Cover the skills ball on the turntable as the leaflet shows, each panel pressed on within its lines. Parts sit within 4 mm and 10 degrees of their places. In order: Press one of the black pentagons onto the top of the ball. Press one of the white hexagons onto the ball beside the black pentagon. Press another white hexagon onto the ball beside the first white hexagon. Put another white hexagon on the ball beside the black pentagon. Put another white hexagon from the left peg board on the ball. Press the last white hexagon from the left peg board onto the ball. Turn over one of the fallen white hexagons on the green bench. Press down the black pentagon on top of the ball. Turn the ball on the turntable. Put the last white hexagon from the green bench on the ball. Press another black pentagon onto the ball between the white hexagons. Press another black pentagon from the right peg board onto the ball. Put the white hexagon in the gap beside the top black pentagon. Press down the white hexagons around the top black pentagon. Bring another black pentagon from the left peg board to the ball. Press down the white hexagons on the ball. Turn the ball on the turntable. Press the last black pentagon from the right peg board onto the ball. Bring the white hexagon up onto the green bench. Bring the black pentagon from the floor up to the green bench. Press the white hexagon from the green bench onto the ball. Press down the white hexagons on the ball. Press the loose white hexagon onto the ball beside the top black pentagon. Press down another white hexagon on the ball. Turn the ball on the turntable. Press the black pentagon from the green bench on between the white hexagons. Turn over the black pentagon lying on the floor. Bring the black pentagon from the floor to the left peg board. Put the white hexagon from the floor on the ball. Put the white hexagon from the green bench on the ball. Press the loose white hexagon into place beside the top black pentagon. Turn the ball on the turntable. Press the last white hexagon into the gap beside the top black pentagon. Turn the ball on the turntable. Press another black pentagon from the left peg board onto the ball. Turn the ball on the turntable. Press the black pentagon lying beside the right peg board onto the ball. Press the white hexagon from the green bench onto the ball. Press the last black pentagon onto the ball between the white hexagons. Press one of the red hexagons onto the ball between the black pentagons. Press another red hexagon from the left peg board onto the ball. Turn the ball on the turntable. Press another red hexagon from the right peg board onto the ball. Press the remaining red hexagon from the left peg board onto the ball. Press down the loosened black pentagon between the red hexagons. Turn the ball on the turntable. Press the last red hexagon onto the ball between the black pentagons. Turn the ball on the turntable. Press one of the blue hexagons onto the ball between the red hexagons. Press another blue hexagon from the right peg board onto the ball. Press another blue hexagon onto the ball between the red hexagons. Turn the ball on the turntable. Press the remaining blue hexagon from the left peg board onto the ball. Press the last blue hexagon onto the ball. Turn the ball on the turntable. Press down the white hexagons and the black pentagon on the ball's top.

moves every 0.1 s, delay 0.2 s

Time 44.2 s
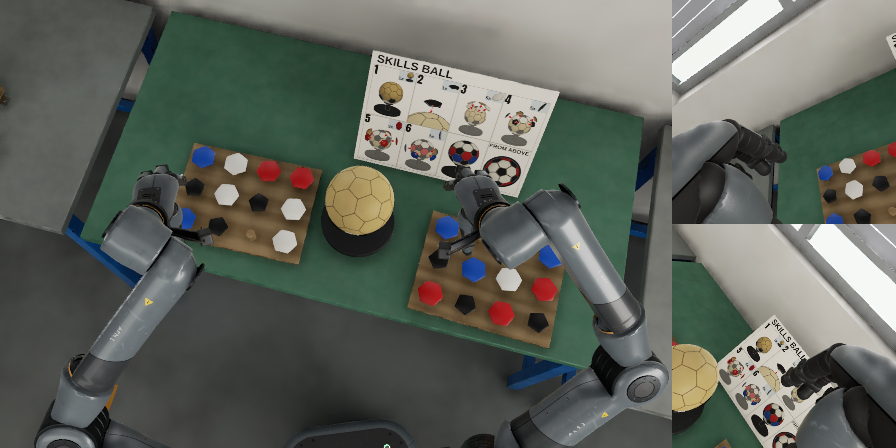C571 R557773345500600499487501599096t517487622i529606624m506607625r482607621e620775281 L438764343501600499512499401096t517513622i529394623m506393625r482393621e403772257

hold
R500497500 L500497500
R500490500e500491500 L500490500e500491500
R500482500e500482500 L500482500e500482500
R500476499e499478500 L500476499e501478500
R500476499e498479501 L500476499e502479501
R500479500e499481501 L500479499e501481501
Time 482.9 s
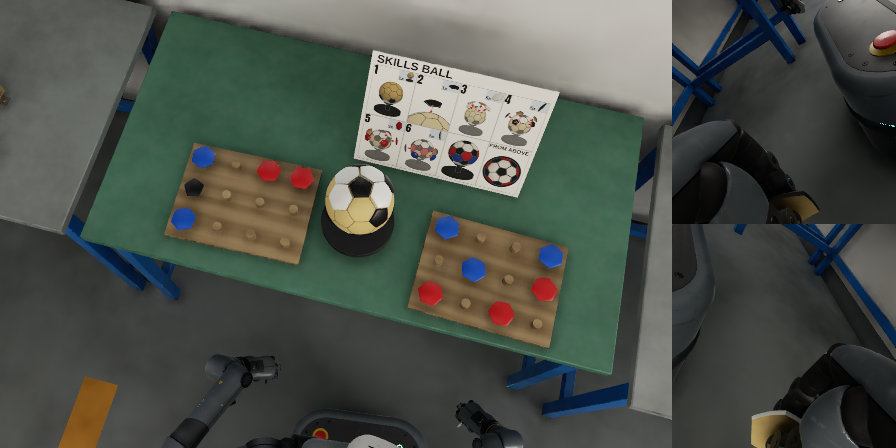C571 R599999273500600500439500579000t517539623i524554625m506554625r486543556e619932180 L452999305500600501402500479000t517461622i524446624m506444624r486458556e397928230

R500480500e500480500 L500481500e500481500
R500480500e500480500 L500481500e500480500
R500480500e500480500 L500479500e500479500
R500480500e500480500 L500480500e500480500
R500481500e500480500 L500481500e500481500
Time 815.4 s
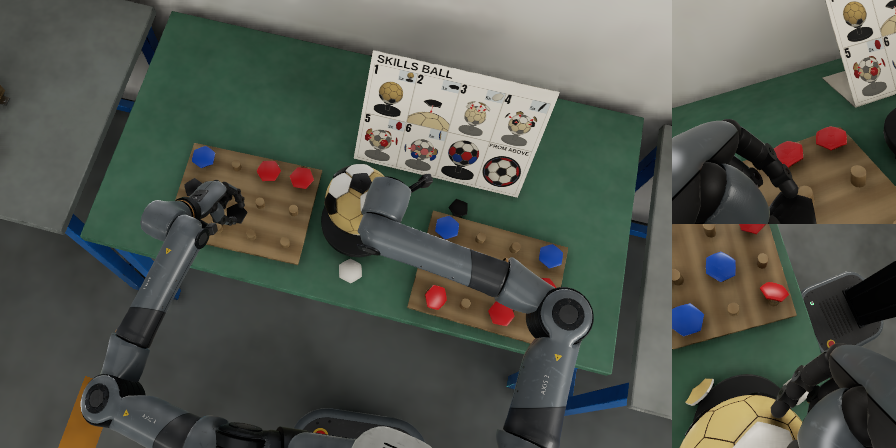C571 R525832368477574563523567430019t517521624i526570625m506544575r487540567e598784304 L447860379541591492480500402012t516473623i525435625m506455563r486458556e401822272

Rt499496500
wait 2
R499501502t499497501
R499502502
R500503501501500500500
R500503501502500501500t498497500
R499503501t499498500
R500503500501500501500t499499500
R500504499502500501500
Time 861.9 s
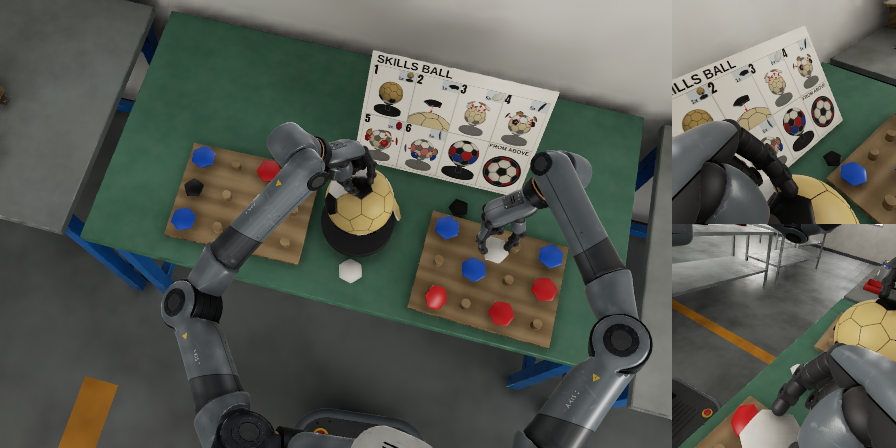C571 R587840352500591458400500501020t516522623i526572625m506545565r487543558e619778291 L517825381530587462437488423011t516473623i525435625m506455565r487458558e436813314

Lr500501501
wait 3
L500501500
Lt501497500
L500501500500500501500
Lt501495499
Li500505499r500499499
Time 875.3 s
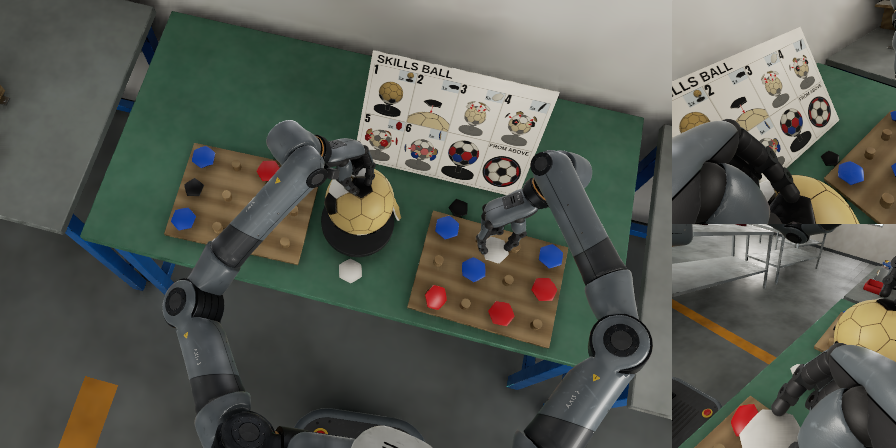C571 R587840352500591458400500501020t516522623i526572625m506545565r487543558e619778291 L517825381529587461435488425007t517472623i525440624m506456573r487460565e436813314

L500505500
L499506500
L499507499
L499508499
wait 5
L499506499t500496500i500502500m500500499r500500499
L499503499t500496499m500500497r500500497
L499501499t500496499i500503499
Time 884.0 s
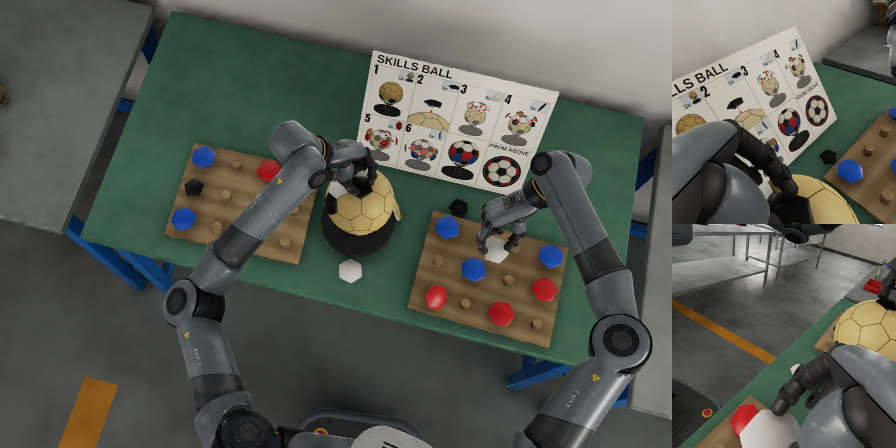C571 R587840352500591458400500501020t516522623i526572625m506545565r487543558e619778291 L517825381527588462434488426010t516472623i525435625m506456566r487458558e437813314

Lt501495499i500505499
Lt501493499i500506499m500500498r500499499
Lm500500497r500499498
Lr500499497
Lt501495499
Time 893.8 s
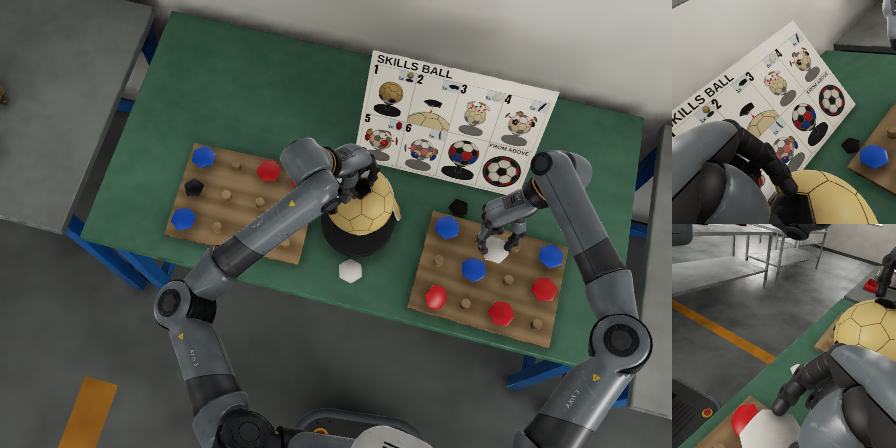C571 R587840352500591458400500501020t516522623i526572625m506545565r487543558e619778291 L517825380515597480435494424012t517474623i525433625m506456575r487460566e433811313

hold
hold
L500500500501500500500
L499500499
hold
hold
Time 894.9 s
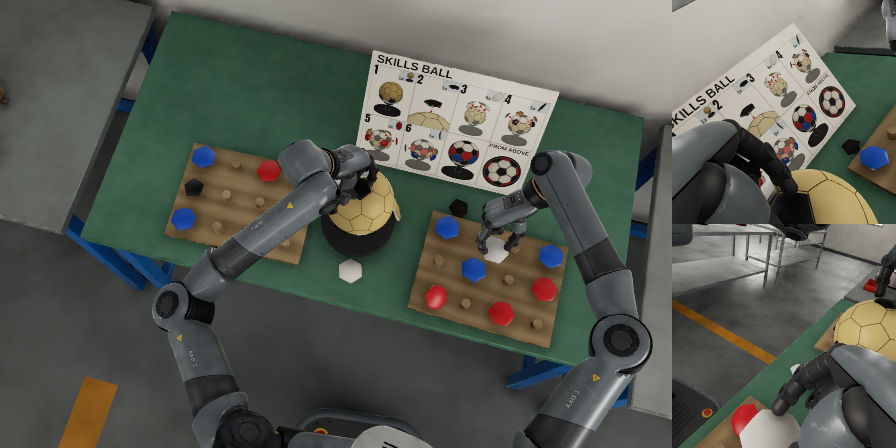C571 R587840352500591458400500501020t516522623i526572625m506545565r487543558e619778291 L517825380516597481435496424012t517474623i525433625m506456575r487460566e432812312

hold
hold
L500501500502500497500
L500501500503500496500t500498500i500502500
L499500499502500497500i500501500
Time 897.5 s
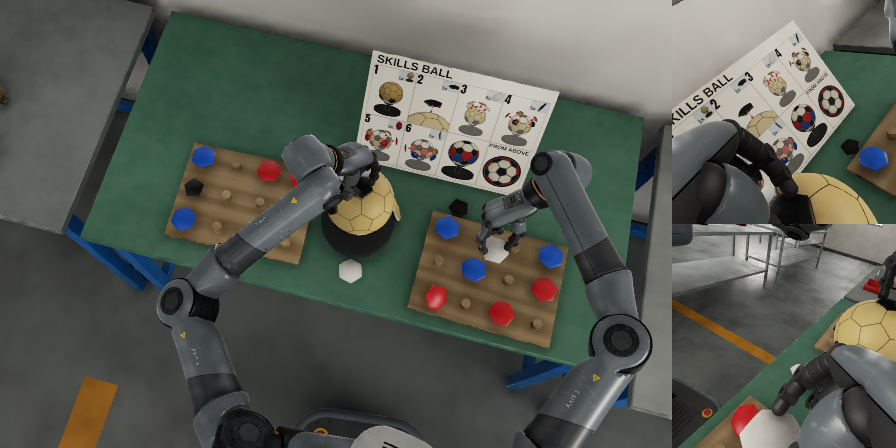C571 R587840352500591458400500501020t516522623i526572625m506545565r487543558e619778291 L518825381515597479435494425011t517472623i525434625m506456569r487459561e434811314

L500503500
L500505500
L500507500
L500509500
L500511500
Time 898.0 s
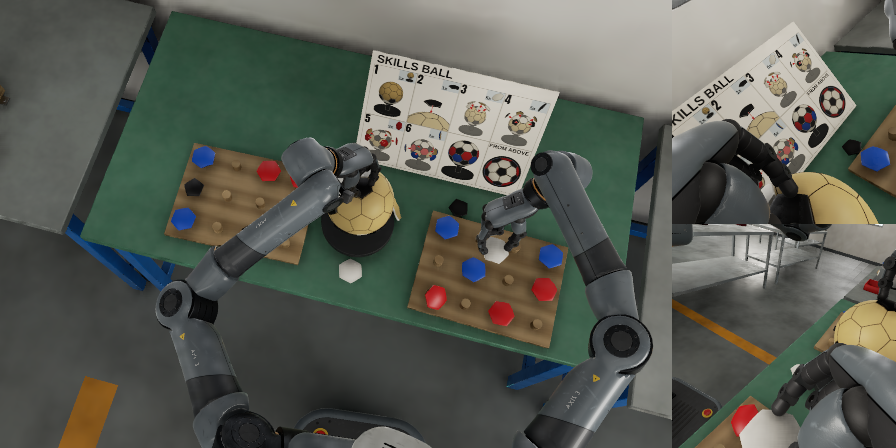C571 R587840352500591458400500501020t516522623i526572625m506545565r487543558e619778291 L518825380515597481435495424010t517472623i525434625m506456569r487459561e434812313

L500513500
L500514500
L500515500
hold
hold
hold
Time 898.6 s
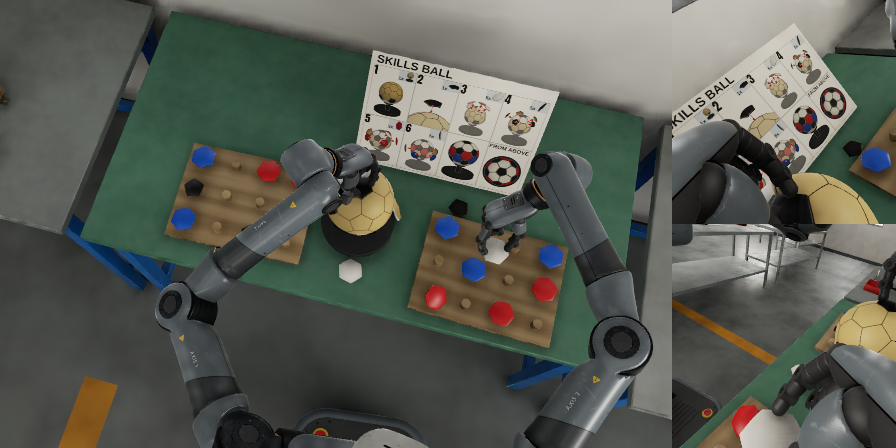C571 R587840352500591458400500501020t516522623i526572625m506545565r487543558e619778291 L518826380516597481435496424011t517472623i525435624m506456569r487459561e434812313

hold
hold
L500511500
L500508500
L500508500
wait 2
L500504500
L500501500
L500501500
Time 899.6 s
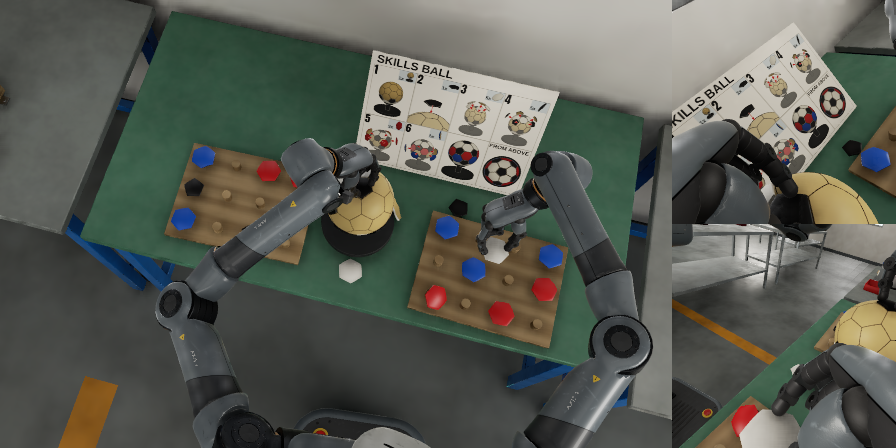C571 R587840352500591458400500501020t516522623i526572625m506545565r487543558e619778291 L518826380516597481435496424010t517472623i525434624m506456569r487459561e434812313

hold
hold
hold
L500500500
hold
hold
hold
L500499500
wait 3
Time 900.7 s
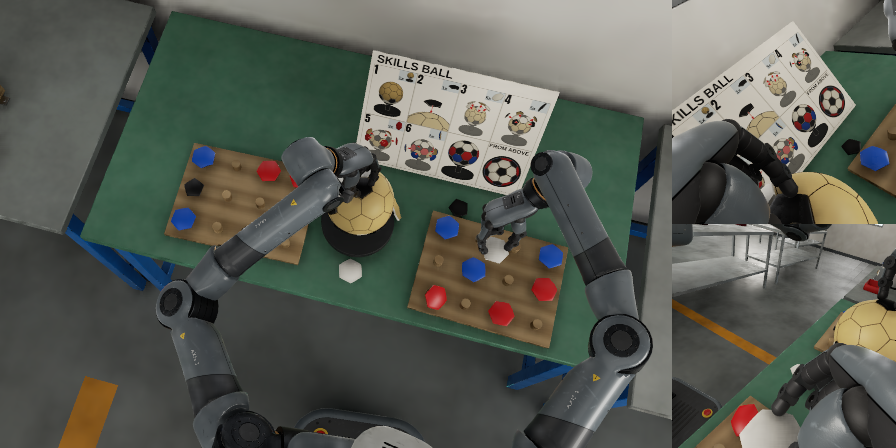C571 R587840352500591458400500501020t516522623i526572625m506545565r487543558e619778291 L518825380515597480435495424011t517472623i525434625m506456569r487459561e434812314

hold
hold
hold
L500499500
hold
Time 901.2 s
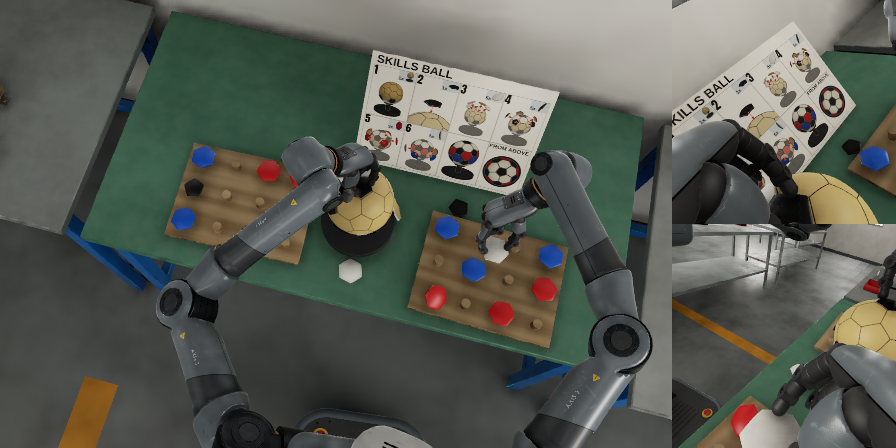C571 R587840352500591458400500501020t516522623i526572625m506545565r487543558e619778291 L518825380515597480435495424010t517472623i525434625m506456569r487459561e434812314

hold
hold
hold
L500499499
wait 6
L500499500
hold
hold
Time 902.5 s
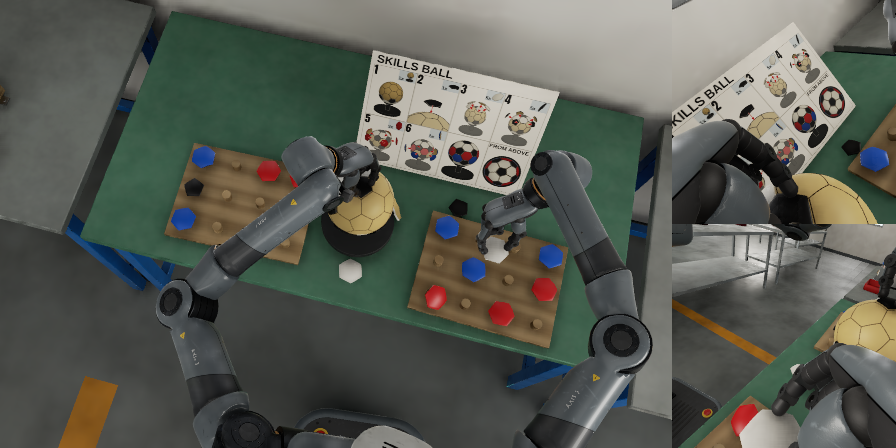C571 R587840352500591458400500501020t516522623i526572625m506545565r487543558e619778291 L518825380515597480435495424010t517472623i525434625m506456569r487459561e434811314

hold
hold
L500499500
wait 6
L499498500t500497500i500503499m500500499
L499496499r500500499
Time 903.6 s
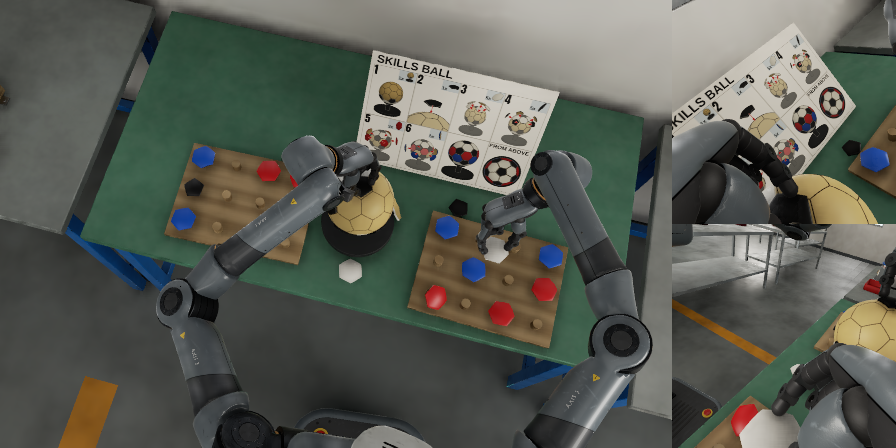C571 R587840352500591458400500501020t516522623i526572625m506545565r487543558e619778291 L518824381515597480435495424010t517472623i525434625m506456569r487459561e434811314

L500495499m500500498
L500494500501500499500
L500492500r500500499
L500491500
L500490500
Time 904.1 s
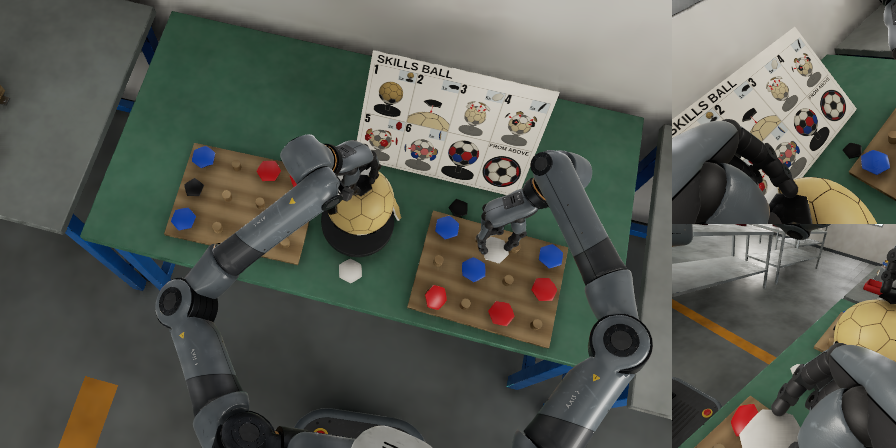C571 R587840352500591458400500501020t516522623i526572625m506545565r487543558e619778291 L518822380516597481435496424010t516472623i525435624m506456567r487459560e434811314

L500491500
L500494500
L500497500
hold
L500502500
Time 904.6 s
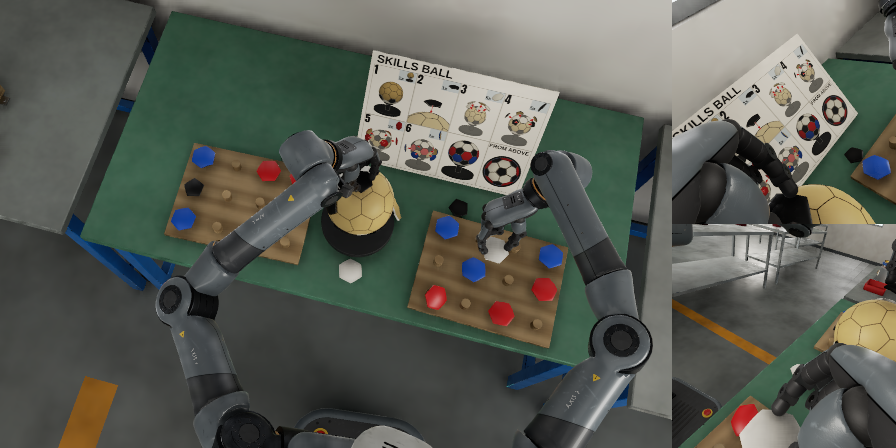C571 R587840352500591458400500501020t516522623i526572625m506545565r487543558e619778291 L518818380516597481435496424010t516472623i525435624m506456567r487459560e434809315

L500505499
L500508499
L500509500
L500509500
L500507500
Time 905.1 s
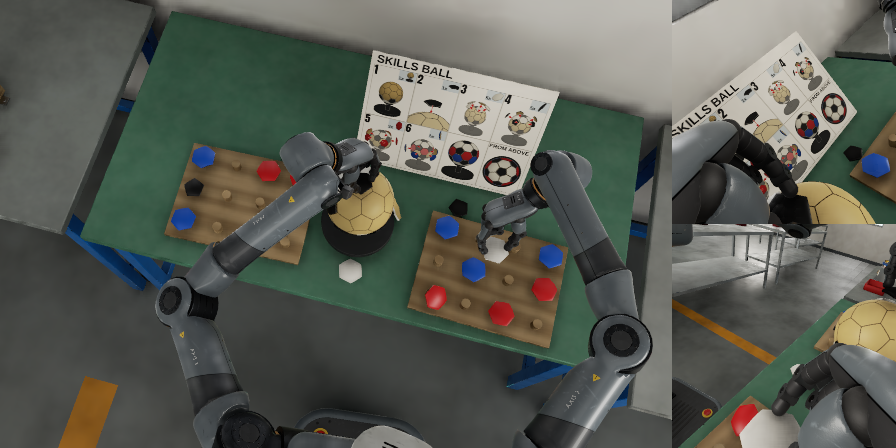C571 R587840352500591458400500501020t516522623i526572625m506545565r487543558e619778291 L518820380516597481435496424010t516472623i525435624m506456567r487459560e434810314

L500506500
L500506499
L500505499
L500503500
L500502500
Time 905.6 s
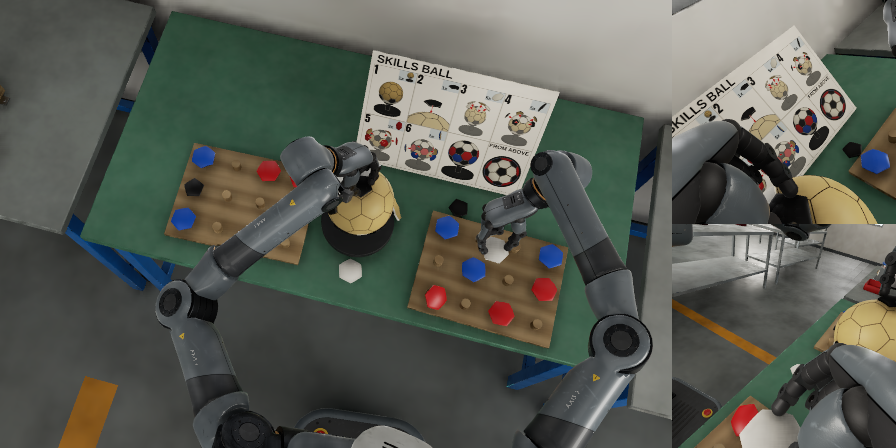C571 R587840352500591458400500501020t516522623i526572625m506545565r487543558e619778291 L518824380516597481435496424010t516472623i525435624m506456567r487459560e434812313

hold
hold
hold
L500501500
L500502500
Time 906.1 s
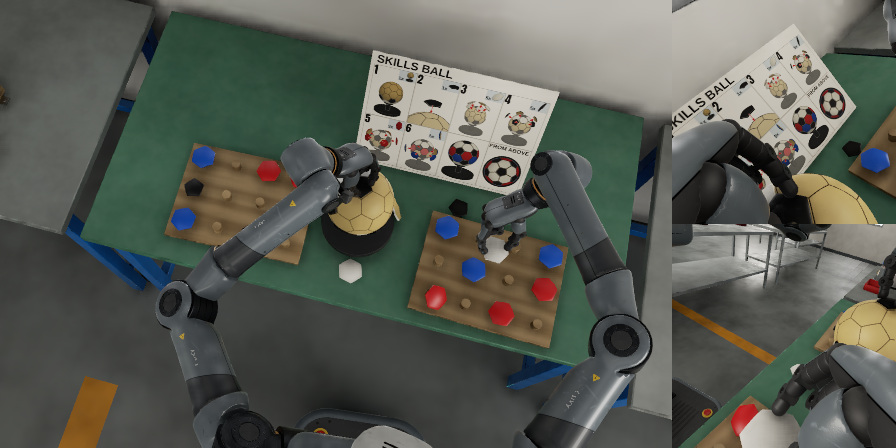C571 R587840352500591458400500501020t516522623i526572625m506545565r487543558e619778291 L518825380516597481435496424010t516472623i525435624m506456567r487459560e434812313

L500503500
L500504500
L500507500
L500509500
L500512500
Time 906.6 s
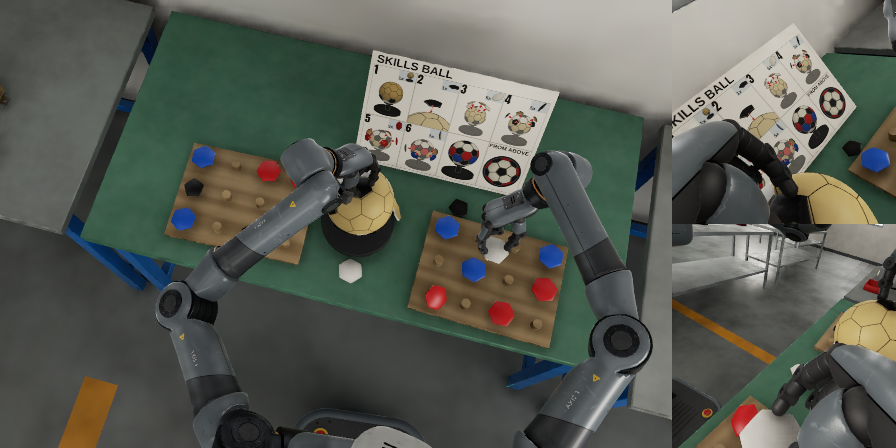C571 R587840352500591458400500501020t516522623i526572625m506545565r487543558e619778291 L518825380516597481435496424010t517472623i525435624m506456567r487459560e434812313

L500514500499500501500
L500517500
L500518501
L500519501
hold
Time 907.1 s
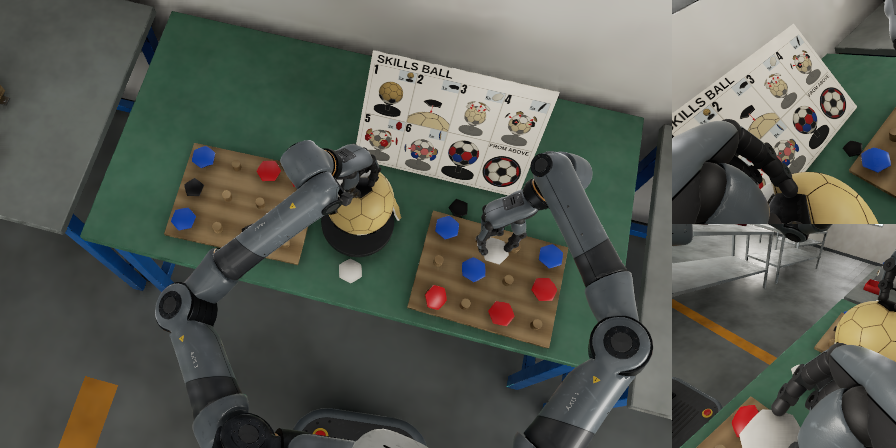C571 R587839352500591458400500501020t516522623i526572625m506545565r487543558e619778291 L518826380516597482435497424009t517471623i525434624m506456567r487459560e434813313

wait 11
L500514501
L500510501
L500509501
L500509500
hold
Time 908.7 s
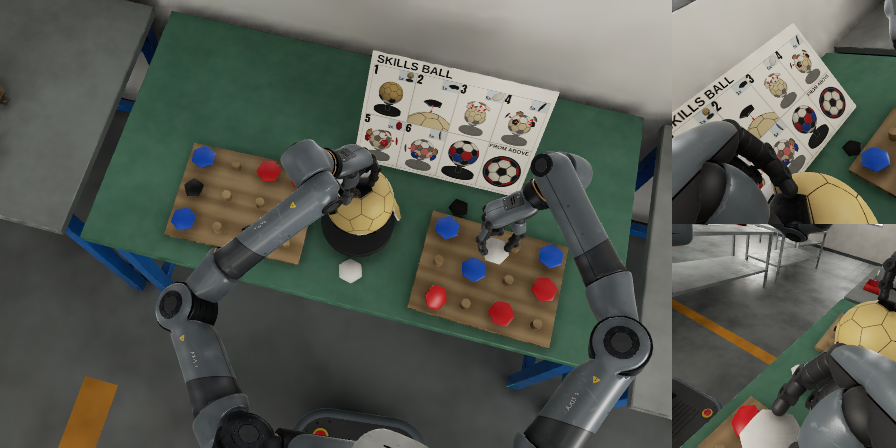C571 R587840352500591458400500501020t516522623i526572625m506545565r487543558e619778291 L518826380516597481435496424010t517471623i525435624m506456567r487459560e434813313

hold
L500505500
L500501500
L500501501
hold
hold
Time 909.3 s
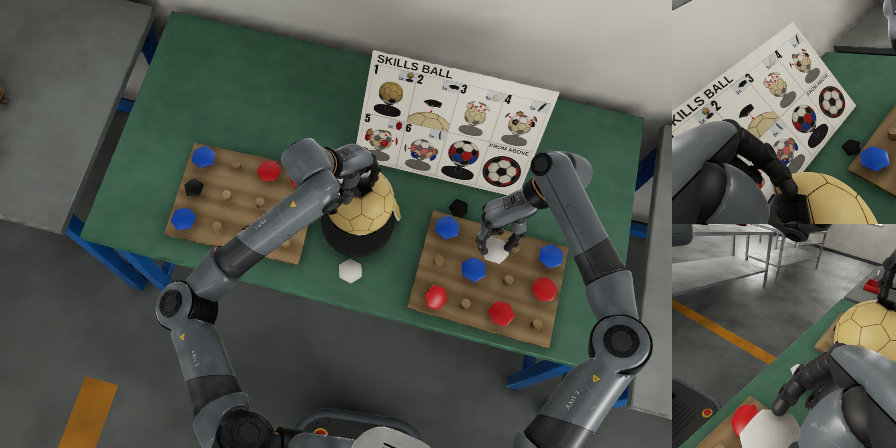C571 R587840352500591458400500501020t516522623i526572625m506545565r487543558e619778291 L518825380515597481435495425009t517471623i525435624m506456567r487459560e434812313

hold
L500500500
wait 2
L499499500
hold
L500499500
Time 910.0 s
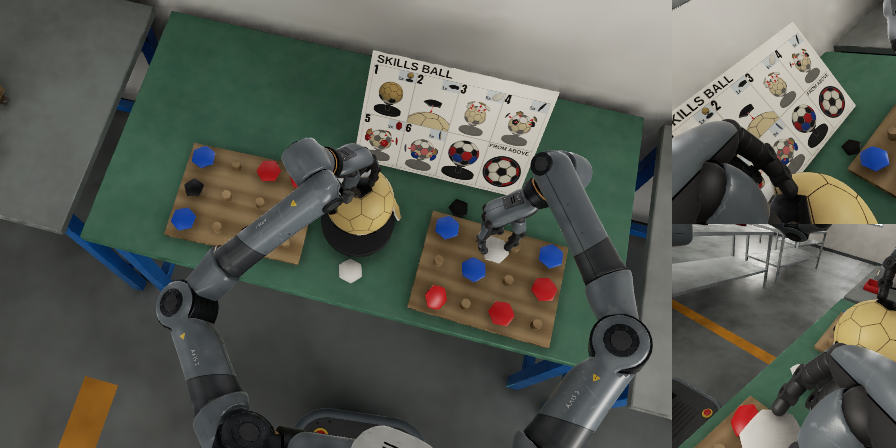C571 R587840352500591458400500501020t516522623i526572625m506545565r487543558e619778291 L518825380515597480435495424010t517472623i525435624m506456567r487459560e434812313

hold
hold
hold
hold
hold
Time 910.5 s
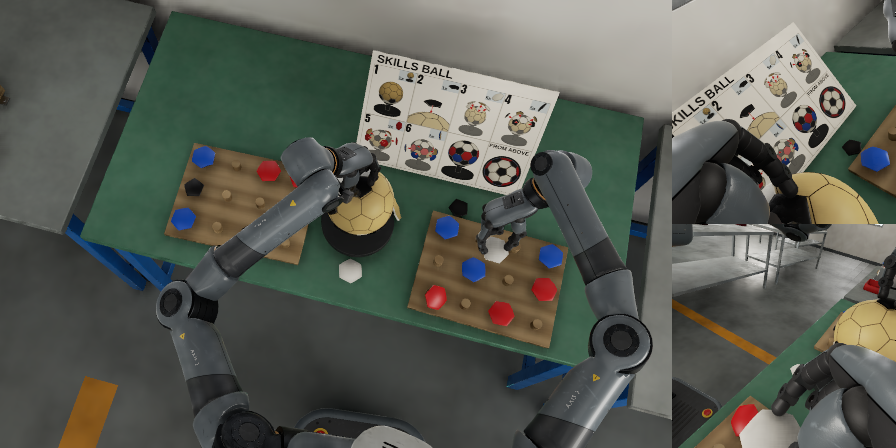C571 R587840352500591458400500501020t516522623i526572625m506545565r487543558e619778291 L518825380515597480435495424010t517472623i525435624m506456567r487459560e434812313

L500499500
hold
hold
hold
hold
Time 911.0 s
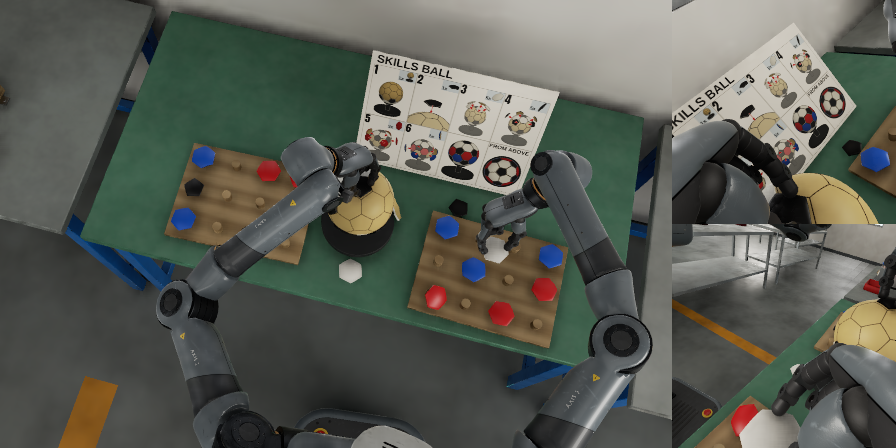C571 R587840352500591458400500501020t516522623i526572625m506545565r487543558e619778291 L518825380515597481435495424009t517471623i525435624m506456567r487459560e434812313

hold
hold
L500499500
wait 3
L500499499
hold
L500499500
hold
hold
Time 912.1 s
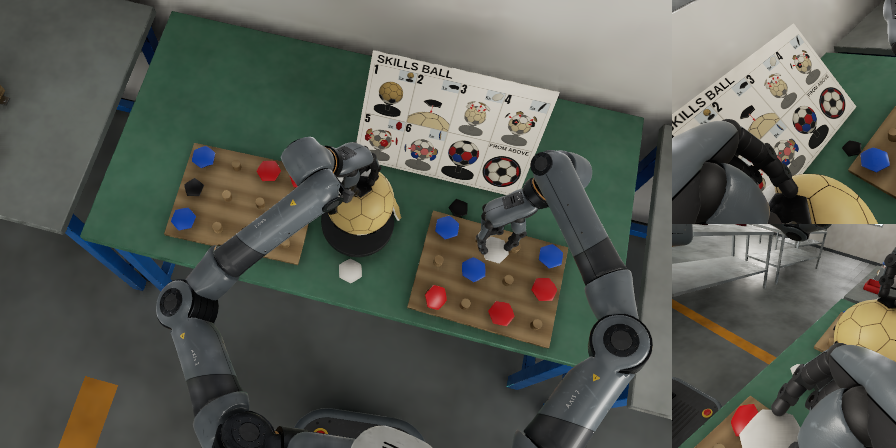C571 R587840352500591458400500501020t516522623i526572625m506545565r487543558e619778291 L518824380515597481435495424009t517471623i525435624m506456567r487459560e434812313

hold
L500501499501500500500t501498500i500502500
L501501498502500501500t501499500i500501500m500500501r500500501
L500502498m500500502r500500502
L500502499t500500499i500499500
L500502500t500501500m500500502r500501502
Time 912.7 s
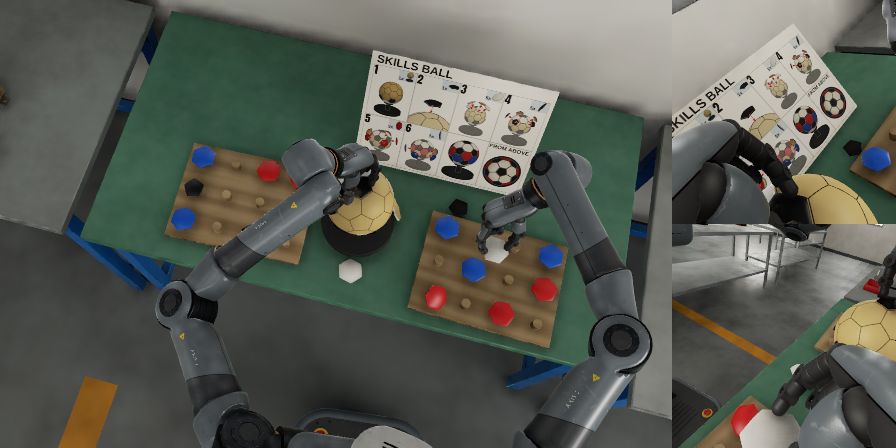C571 R587840352500591458400500501020t516522623i526572625m506545565r487543558e619778291 L518825380515597482435496424009t517471624i525435625m506456568r487459560e434812313

Lm500500502r500501502
Lt500499500i500501500
Lt500499500m500500502
Lr500500501
hold
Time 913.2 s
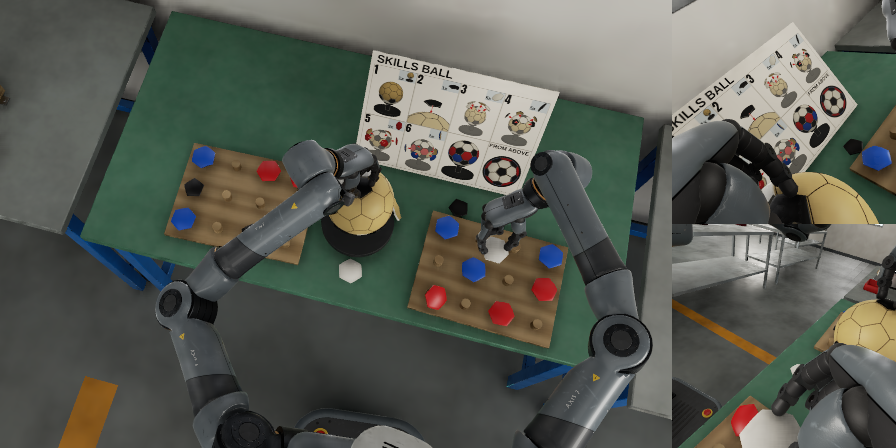C571 R587840352500591458400500501020t516522623i526572625m506545565r487543558e619778291 L518825380514597482435496424010t517472623i525434625m506456571r487460563e433812313

Lr500500501
Lt500501500m500500501r500500501
Lt500502500i500499500m500500502r500500502
Lt500503500i500498500m500500503r500500502
Lr500500502
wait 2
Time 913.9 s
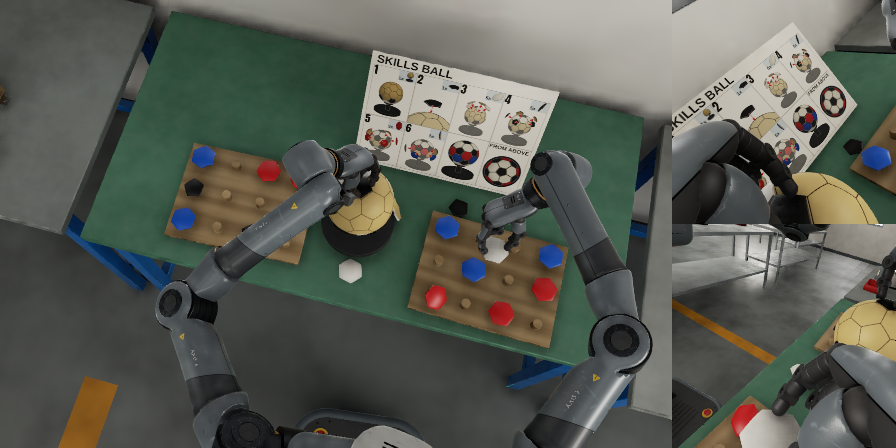C571 R587840352500591458400500501020t516522623i526572625m506545565r487543558e619778291 L518825380514597482435496424013t517474623i525433625m506456575r487460566e434812313

L500502500
L500503500
L500504499
L500507499
L500509500
L500512500
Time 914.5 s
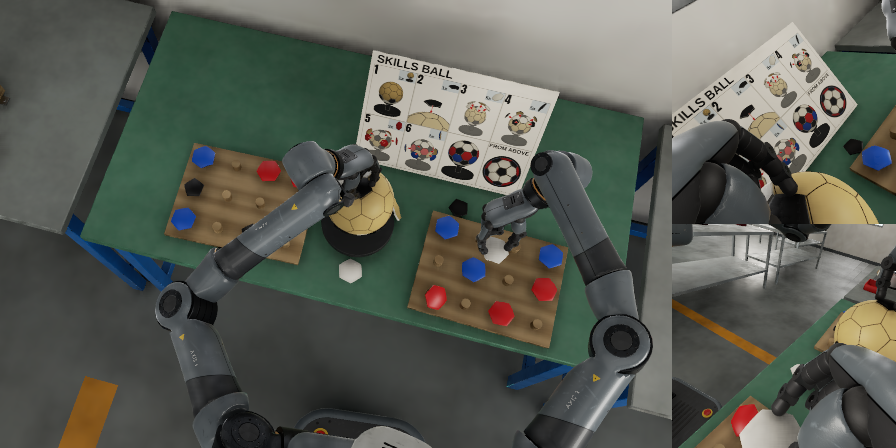C571 R587840352500591458400500501020t516522623i526572625m506545565r487543558e619778291 L518826380515597483435496424013t517474623i525433625m506456575r487460567e433813313

L500513500t499501501e497502498
L500515500
L500516500t499500500
Lm500500499r500500499
hold
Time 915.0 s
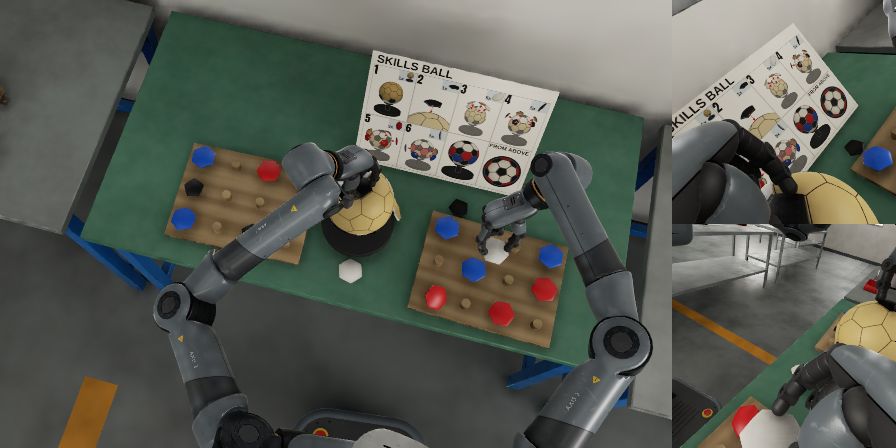C571 R587840352500591458400500501020t516522623i526572625m506545565r487543558e619778291 L518826380515597483435497424013t517474623i525432624m506456575r487460567e433812313

Lm500500498
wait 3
L500511500
L500506500
L500503501
L500500500r500500499
L500498500t500499500
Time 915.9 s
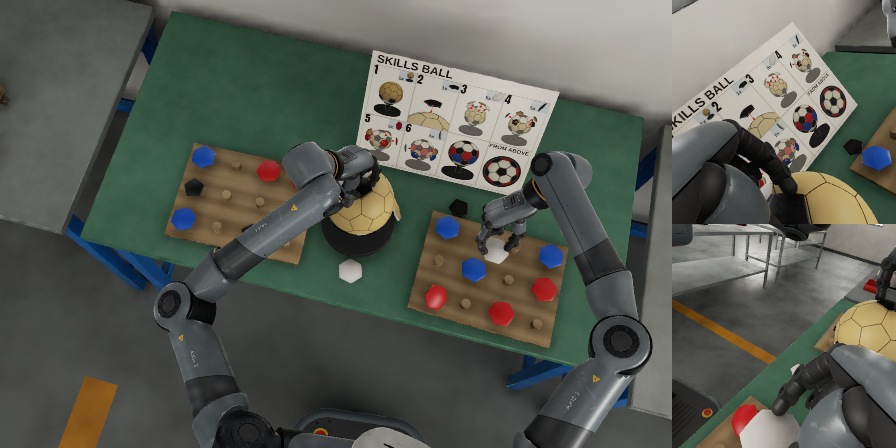C571 R587840352500591458400500501020t516522623i526572625m506545565r487543558e619778291 L518826380515597483435496424014t517475623i525433624m506456573r487460566e433812313

L500497500
hold
Lt500500501m500500502r500500502
hold
Lt500501500
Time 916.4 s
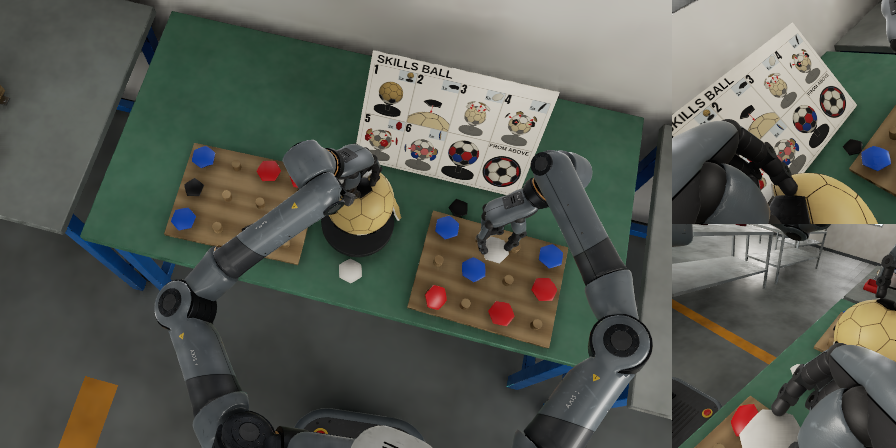C571 R587840352500591458400500501020t516522623i526572625m506545565r487543558e619778291 L518825380514597482435496424013t517474624i525433625m506456574r487460566e433812313

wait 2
L500500500498500503500
L501500501496499506500
hold
L501500500499500501500
L499500500499500500500
hold
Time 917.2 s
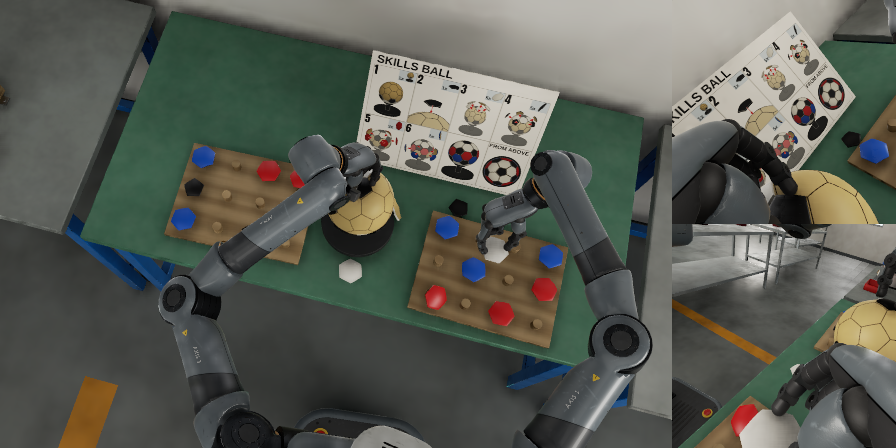C571 R587840352500591458400500501020t516522623i526572625m506545565r487543558e619778291 L518825380509597479436490424014t517475623i525433625m506456575r487460567e436810315

hold
L501500499
hold
hold
L499500499501500499500
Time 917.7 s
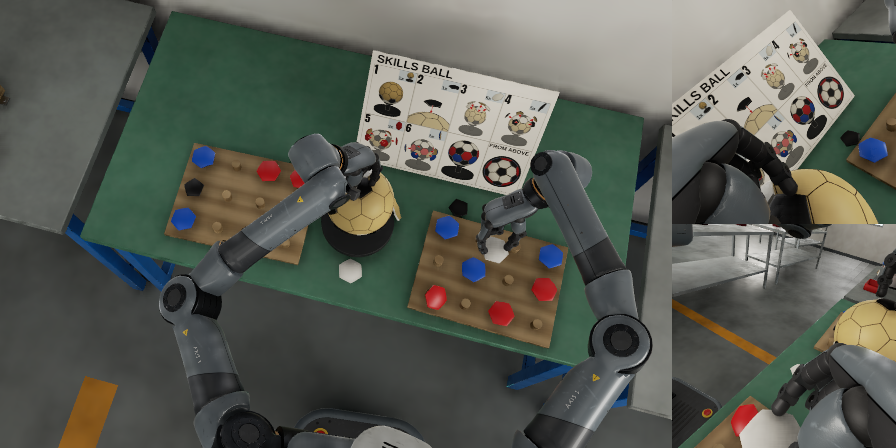C571 R587840352500591458400500501020t516522623i526572625m506545565r487543558e619778291 L518825380509597478436489424014t517475623i525433625m506456575r487460567e436809315

hold
L499500500
hold
hold
hold
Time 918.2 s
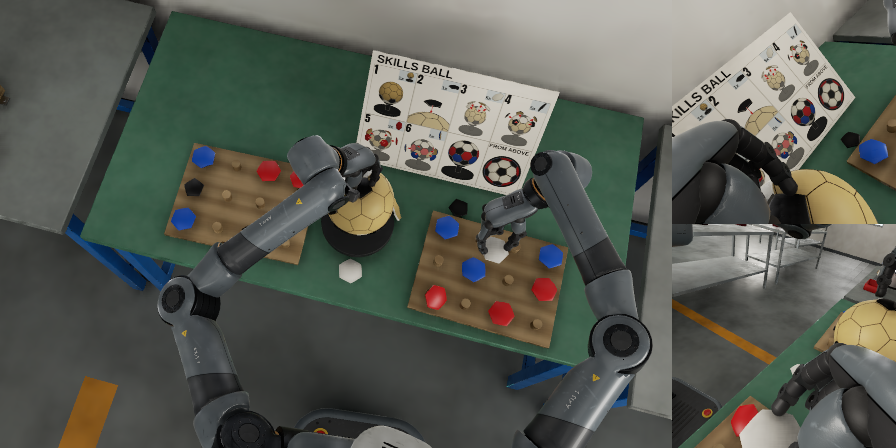C571 R587840352500591458400500501020t516522623i526572625m506545565r487543558e619778291 L518825380510597479435490424014t517475623i525433625m506456575r487460567e435810315

L499500499
hold
hold
hold
L500500500501500499500
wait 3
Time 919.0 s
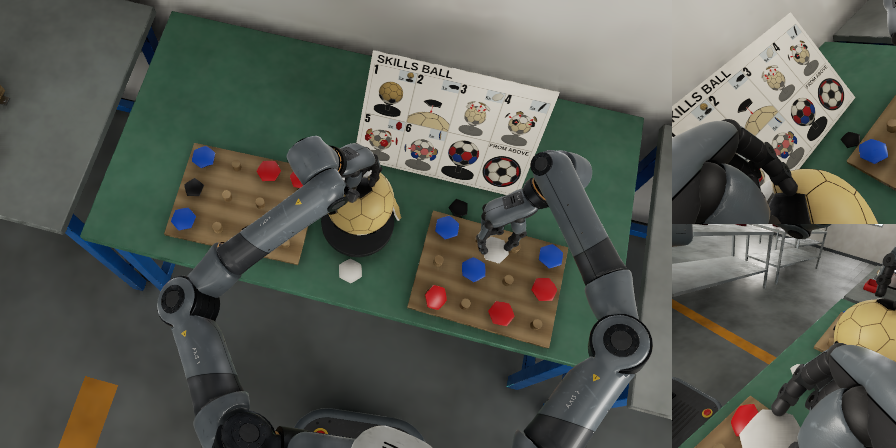C571 R587840352500591458400500501020t516522623i526572625m506545565r487543558e619778291 L518825380511597479435491424014t517475623i525433625m506456575r487460567e435810314

L500500499
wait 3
L499499500
L499499499501500499500
hold
hold
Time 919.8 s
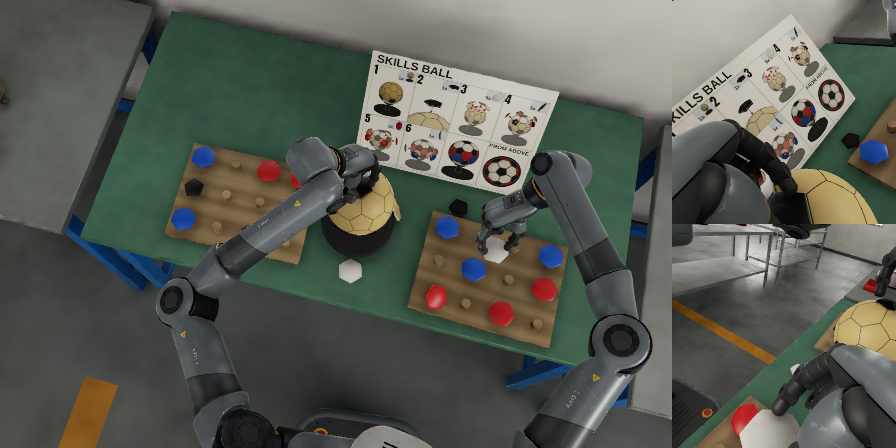C571 R587840352500591458400500501020t516522623i526572625m506545565r487543558e619778291 L518825380511597480435492424014t517475623i525432625m506456575r487460567e434810314

L500500500
Li500501500
hold
hold
L499500500
hold
hold
L499500499500500499500
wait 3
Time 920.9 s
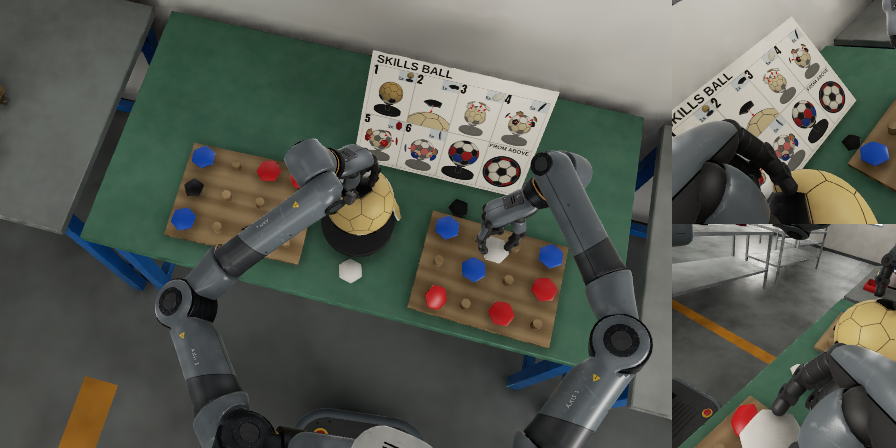C571 R587840352500591458400500501020t516522623i526572625m506545565r487543558e619778291 L517825379513597481435493424014t517475623i525432625m506456575r487460567e433811314

L500500499501500500500
Li500502500
L499499500
L499499500
hold
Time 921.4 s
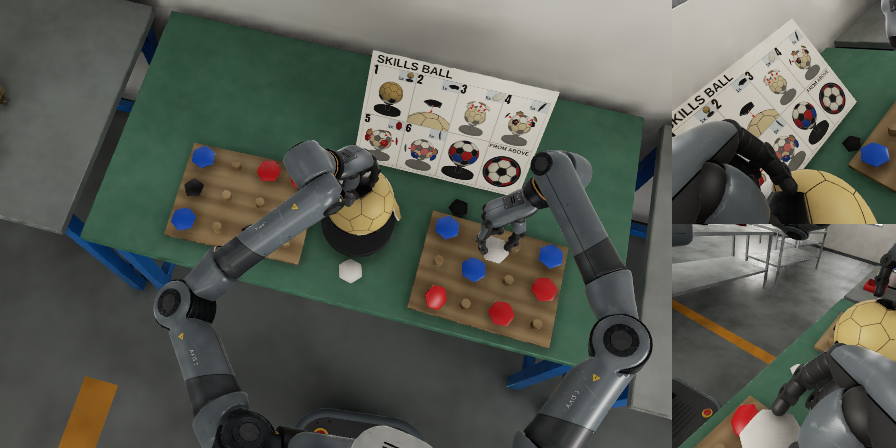C571 R587840352500591458400500501020t516522623i526572625m506545565r487543558e619778291 L517825379513597481435494424014t517475623i525432625m506456575r487460567e433811313

hold
L499500499500500499500i500502499
Li500503499
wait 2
Li500499500
hold
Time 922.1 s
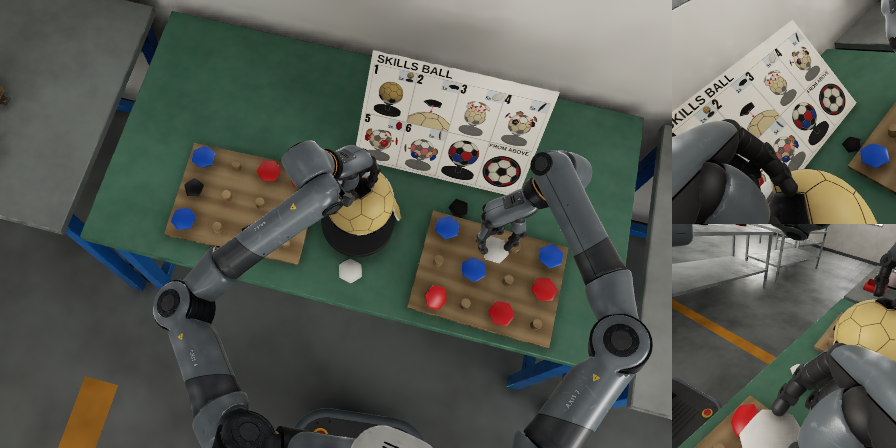C571 R587840352500591458400500501020t516522623i526572625m506545565r487543558e619778291 L517825379514597481435495424013t517475623i525434625m506456575r487460567e433812313

hold
L499500500501500500500
L499500500501500499500
hold
hold
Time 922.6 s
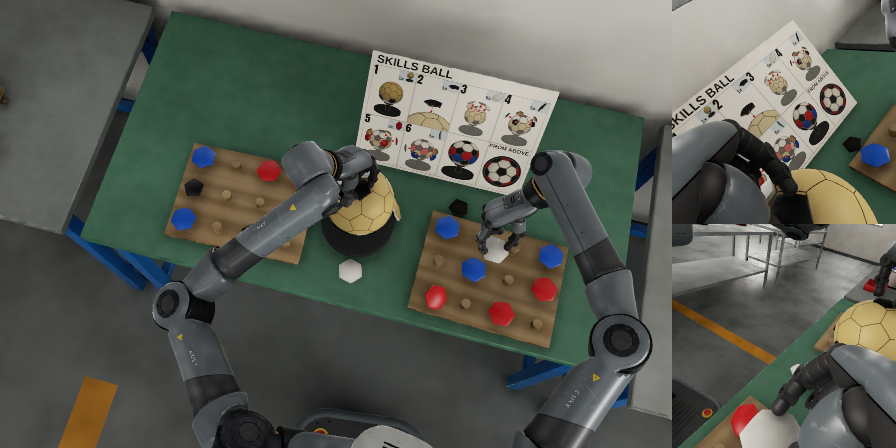C571 R587840352500591458400500501020t516522623i526572625m506545565r487543558e619778291 L517825379514597482435495424014t517475623i525433625m506456575r487460567e432812313

L499501500502500497500
L498502500503501494500t500498500i500502500
L497501500502501495500t500499500i500501500
Lt501496499i500504499m500500498r500500498
L500501500m500500497r500500497
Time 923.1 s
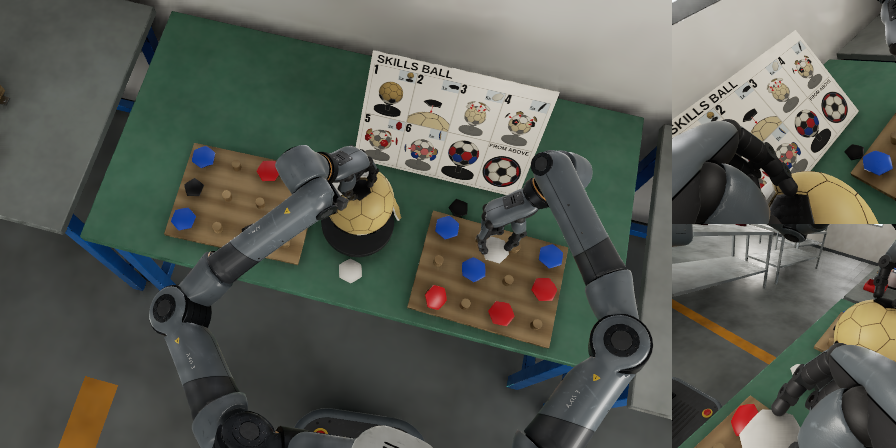C571 R587840352500591458400500501020t516522623i526572625m506545565r487543558e619778291 L517825379520597485435501424013t517474623i525433625m506456575r487460567e430814311

Lt500497500
Lm500500497r500500497
Lm500500497
Lr500499498
hold
L500500500
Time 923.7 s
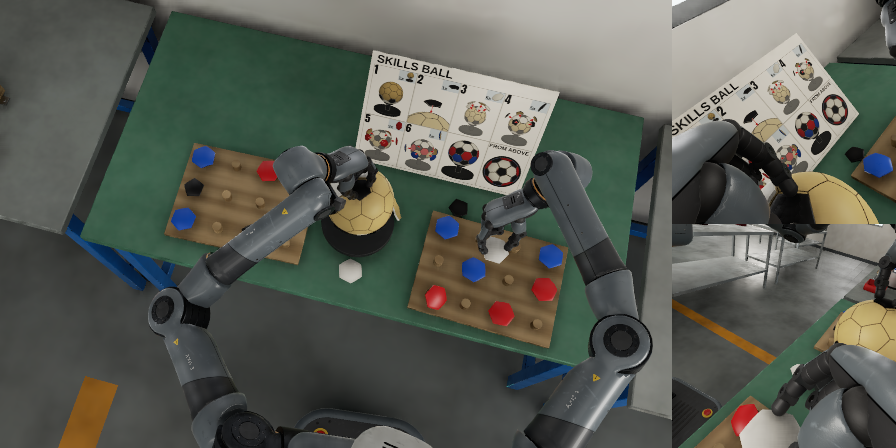C571 R587840352500591458400500501020t516522623i526572625m506545565r487543558e619778291 L516825379521597485435502424011t517472623i525434624m506456570r487460563e430814311

L500499500
L500497500
L500495500500500501500
L501494501499500501500
L502495501498500502500
